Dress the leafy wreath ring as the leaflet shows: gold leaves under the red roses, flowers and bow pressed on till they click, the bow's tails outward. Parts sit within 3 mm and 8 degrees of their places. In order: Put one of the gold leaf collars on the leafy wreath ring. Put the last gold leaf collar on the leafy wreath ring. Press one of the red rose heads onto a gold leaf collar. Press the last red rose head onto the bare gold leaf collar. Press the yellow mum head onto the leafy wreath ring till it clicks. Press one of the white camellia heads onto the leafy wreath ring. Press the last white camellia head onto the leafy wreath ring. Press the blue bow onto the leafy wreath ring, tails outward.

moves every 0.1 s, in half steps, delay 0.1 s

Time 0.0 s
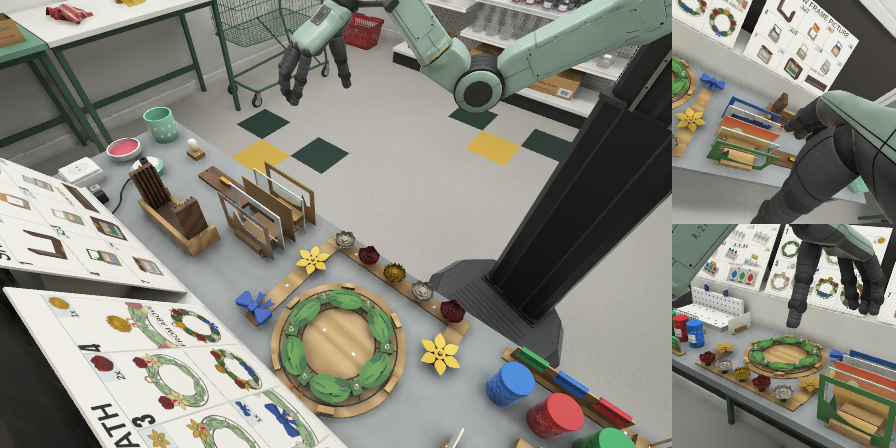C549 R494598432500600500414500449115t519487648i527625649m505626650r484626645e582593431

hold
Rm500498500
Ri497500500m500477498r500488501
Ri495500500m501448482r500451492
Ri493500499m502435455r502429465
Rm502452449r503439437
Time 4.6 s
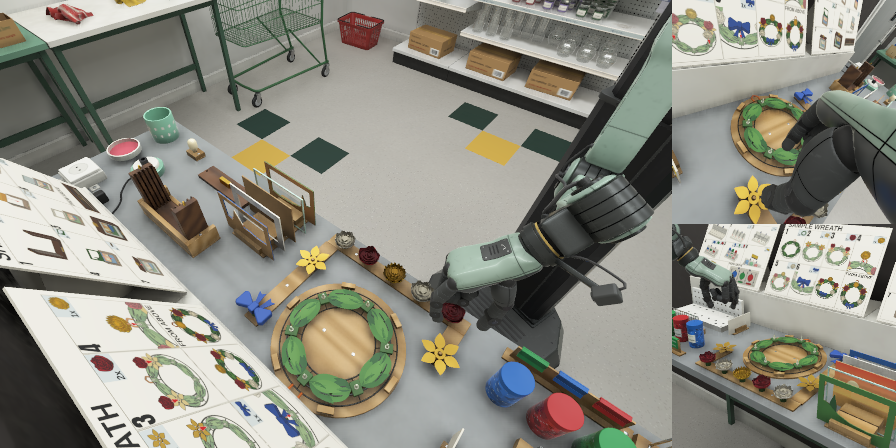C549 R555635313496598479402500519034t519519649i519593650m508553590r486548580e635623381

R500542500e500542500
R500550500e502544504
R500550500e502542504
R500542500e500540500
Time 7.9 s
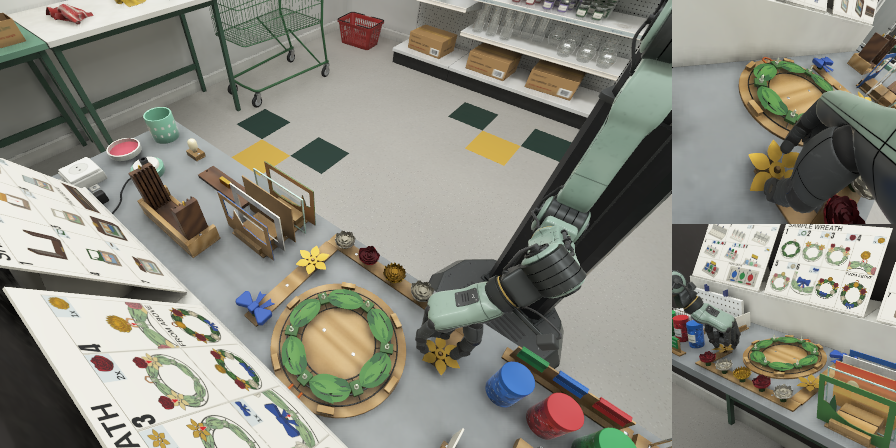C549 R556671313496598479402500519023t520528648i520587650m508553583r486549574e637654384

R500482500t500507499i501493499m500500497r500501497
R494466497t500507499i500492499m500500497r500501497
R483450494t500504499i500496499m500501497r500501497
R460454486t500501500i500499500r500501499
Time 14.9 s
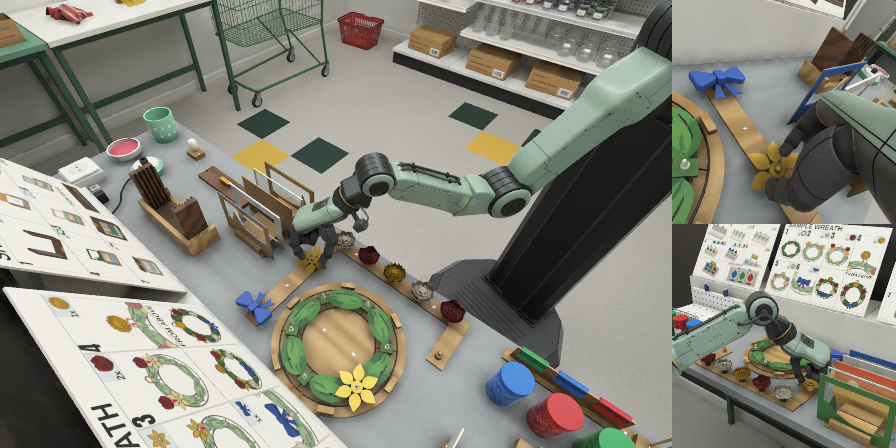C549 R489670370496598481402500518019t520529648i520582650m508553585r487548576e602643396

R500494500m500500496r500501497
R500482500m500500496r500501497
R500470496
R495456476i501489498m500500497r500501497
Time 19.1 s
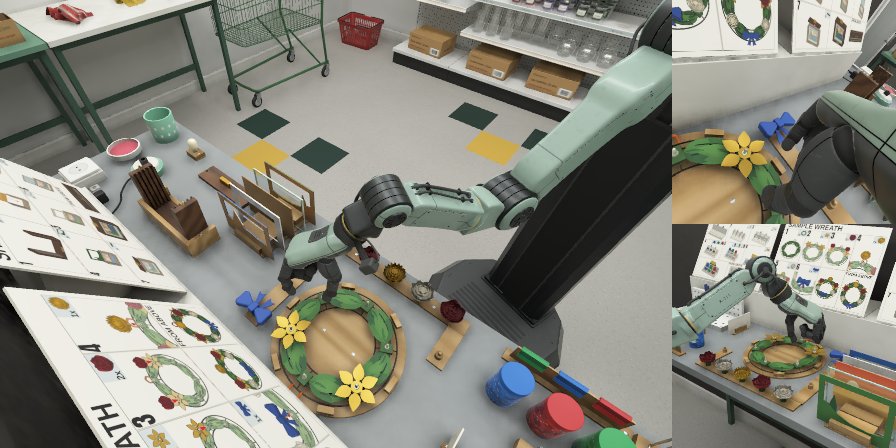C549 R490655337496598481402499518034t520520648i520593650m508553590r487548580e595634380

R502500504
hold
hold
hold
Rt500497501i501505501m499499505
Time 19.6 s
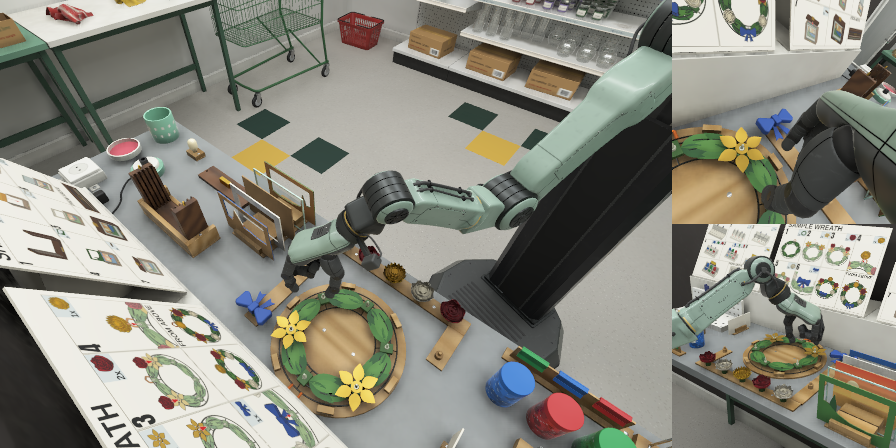C549 R491655339497598481402500518034t520520648i520593650m508553590r486548580e596635380

Rt500487502i504515502m498506526
Rt500476501i506522501m498533551
Rt500473499i506523499m501563553
Rt500480497i506517497m502560533
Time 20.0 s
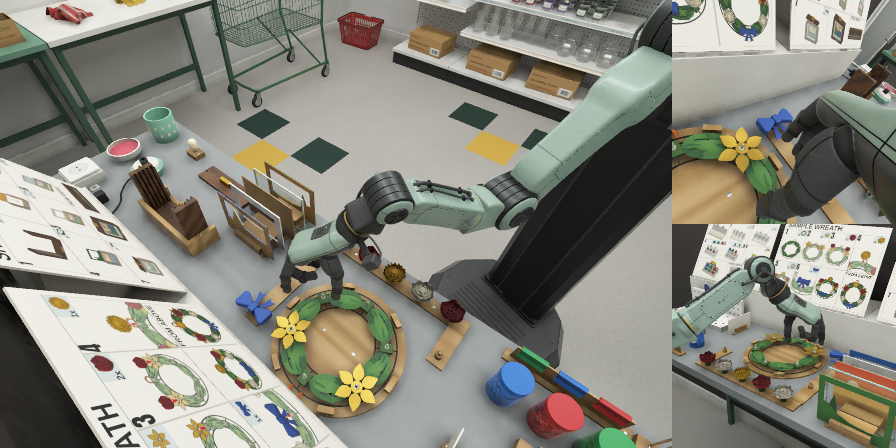C549 R491655339497598481402500518057t520507650i524607652m506558617r487548580e595635380

Ri505510498m501543510
Ri504504499m501519500
hold
hold
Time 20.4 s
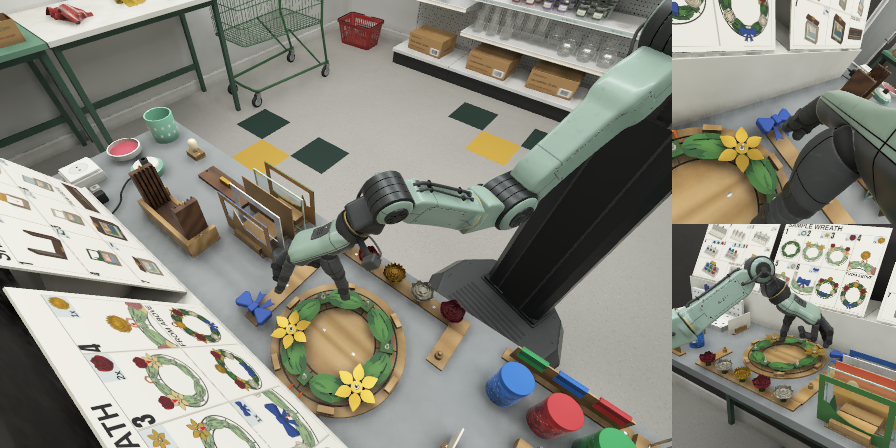C549 R491655339497598481402500518115t519488647i530623650m508622650r486548580e595635380

R509500509498498500500t500508502i500496501m500497500
R520500522496494500500t500512502i500492501m500493500
R541500544492488501500t500514501i500489500m500489500
R557500560490484501500t500511500i500490500m500489500
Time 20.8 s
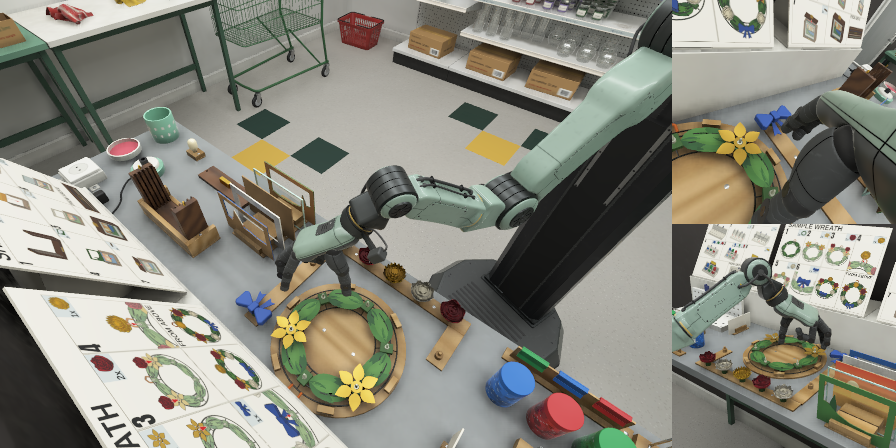C549 R493656341497598480401500516108t520494649i531620651m508622650r486548580e597637383

R568502571488482499500t500509499i500491499m500489500
R572502577488480499500t500509500i500490500m500489500
R575504579488478499500t500505500i500490500m500490500
R572506577488478499500t500505500i500496500m500495500
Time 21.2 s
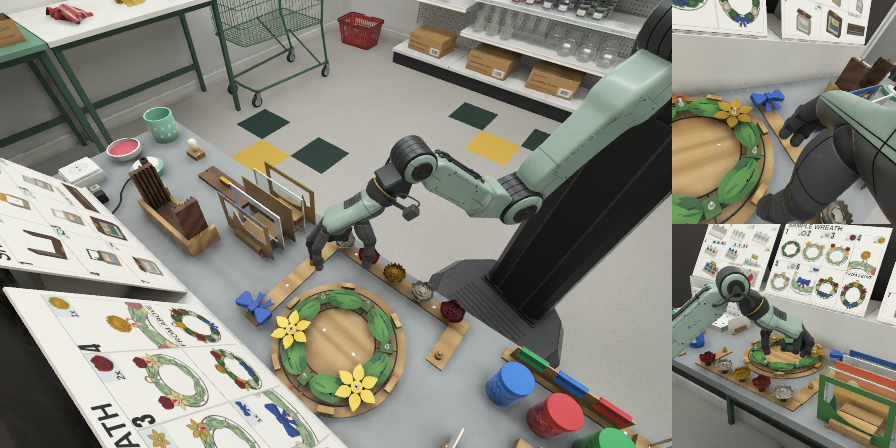C549 R509656358499596471400500501078t520508649i531605650m508606650r486548580e609647395

R566514569488480499500t499500500m499500500
R554526559490484497500t500505500i500499500m500499500r500500499
R532532535496490496500t499500500r501500500
R511530513t500501500r500500499
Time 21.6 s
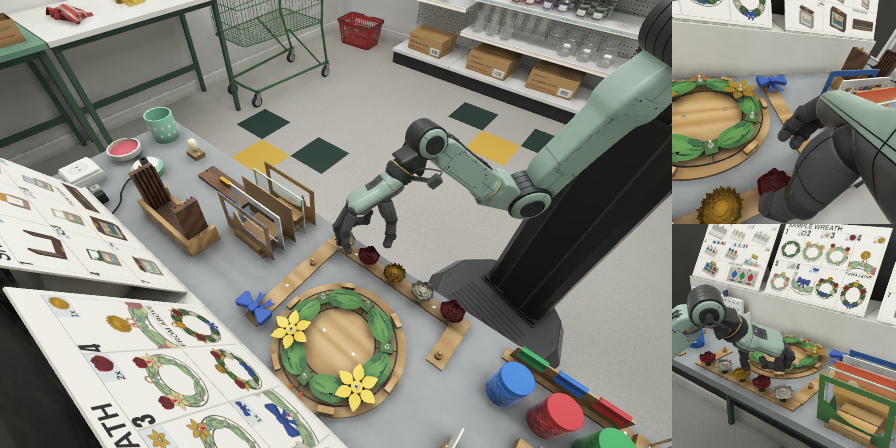C549 R523659371504593463401499488072t519512649i531602650m508603650r487548579e622653405

R502518502t500506500i500496500m500496500r500500498
Rt501500500i500499500m500499500r499500500
R500500500t500499500r500500501
hold
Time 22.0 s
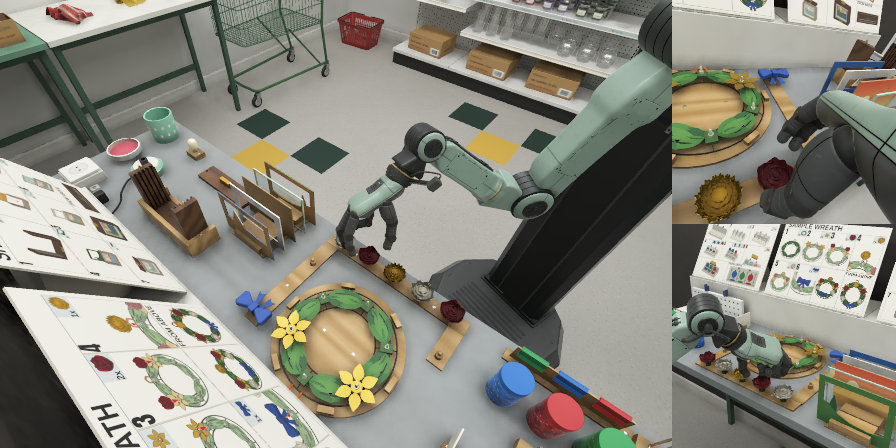C549 R523663372505593463401500487065t519515649i531599650m508600650r487548578e625654406

R500502500t500501500i500498500m500498500
R500514500t500503500i500499500m500498500
R500526500t500508500i500496500m500496500r500500498
R500530500t500500499i500499500m500499500r500500501
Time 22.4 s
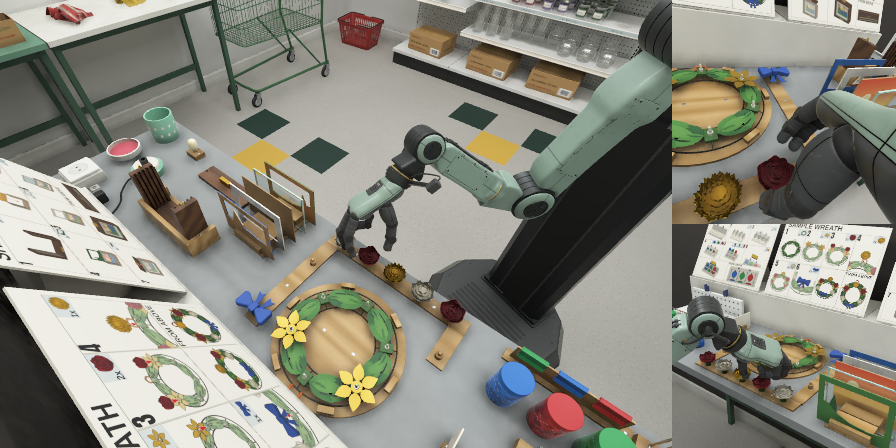C549 R523665372505593464401500487066t519514649i531599650m508599650r487548580e625654406

R500526500t500504500i500497500m500497500r500500499
R502518500t500499500r500500501
R502508500t500504500i500495500m500495500
Rt500507500i500493500m500493500
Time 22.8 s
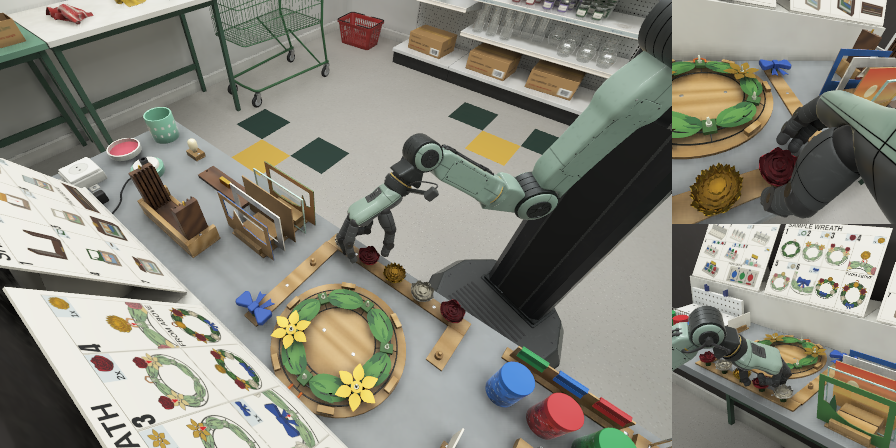C549 R524669372505593463401500487060t520517649i531596650m508596650r487548579e628655406

Rt500510500i500490500m500490500
Rt500511500i500489500m500489500
Rt500499500i500499500m500499500
Rt501506499i499498499m500498499r500500499
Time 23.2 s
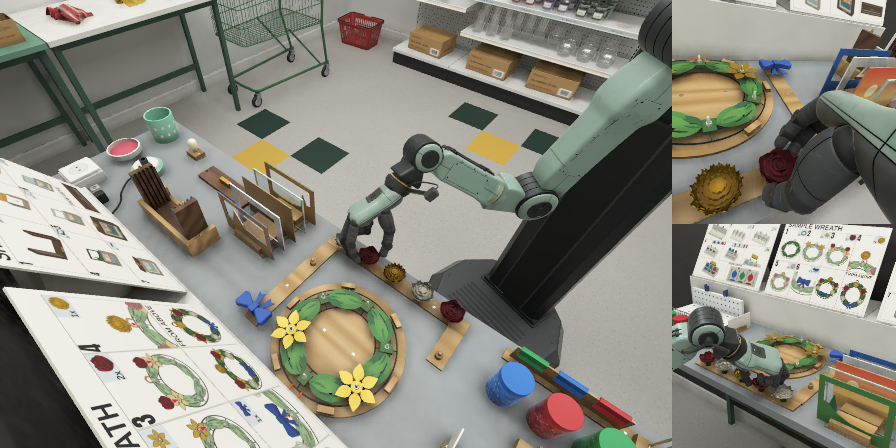C549 R524670372505593463401500487047t519522649i531588651m508588651r487548580e628655406

R500498500t501513497i499496498m500496497r500500496
R500492500t501516497i499494499m500494498
R500482500r500500496
R500472500t501515498i499491499m500492498r500500497
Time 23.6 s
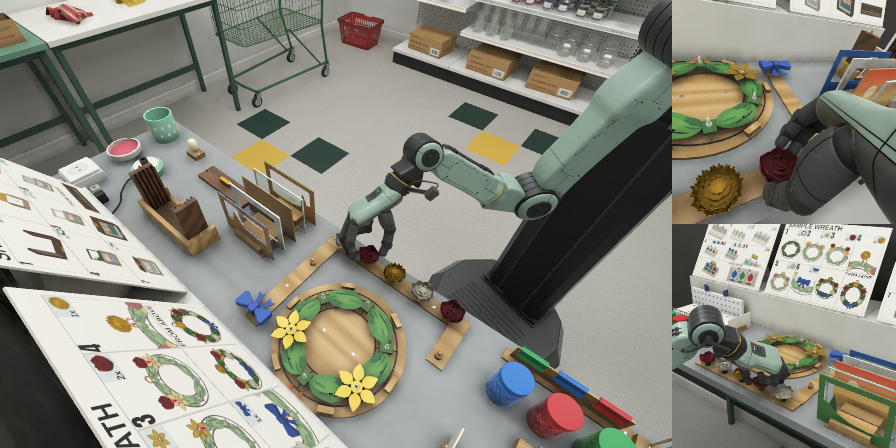C549 R524668372505593464401500487047t520523648i531589650m508589650r487548576e628655406

R496454496m500491498r500500497
R489438487r500500497
R468444467r500501497
R448464447
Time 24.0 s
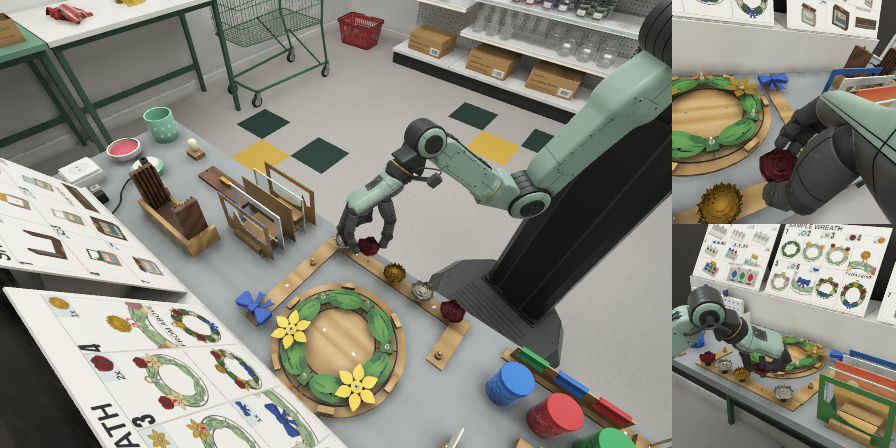C549 R522659371504593463401500487046t520523649i531588650m508588650r487549573e622653405

R437482432t501516497m500493498r500501497
R432494427
R430498427
R432500427r500501498
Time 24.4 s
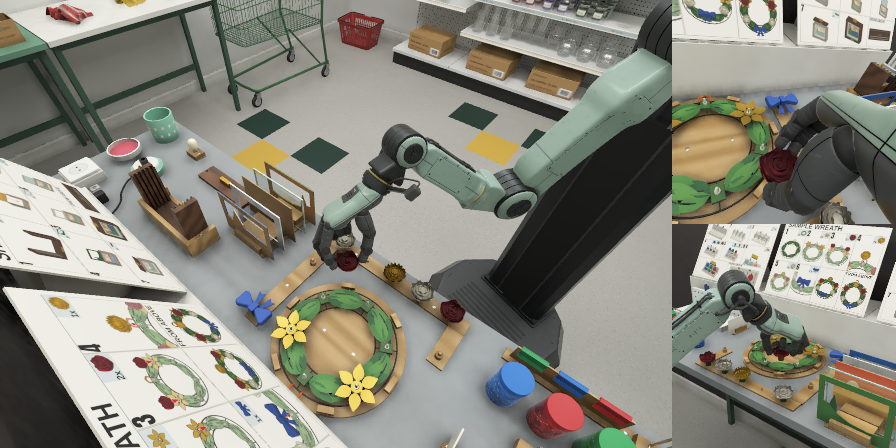C549 R508654355506593464401501487046t520523649i531588650m508588650r487550569e608647399

R432500427
R430500427
R430500427
R432502429
